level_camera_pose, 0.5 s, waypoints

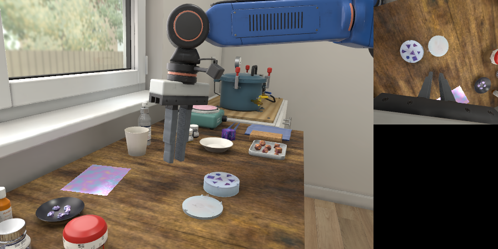R -19 231 596, -6 100 -6, -75 -9 -66, 21. Camera 314, 1 26 97, 100 -4 0
R495558399494600494425491434021

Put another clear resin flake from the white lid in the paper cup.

R504565383500600500449500414021
